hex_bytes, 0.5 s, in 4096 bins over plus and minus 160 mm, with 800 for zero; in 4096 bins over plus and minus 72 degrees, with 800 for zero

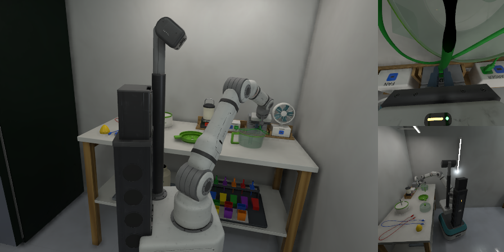R 452 396 1286, 10 86 50, -98 0 18, 11. Base. Camera 452, 2 30 95, 100 -6 0

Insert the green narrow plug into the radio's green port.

7A47FB850800800800FAD800800800
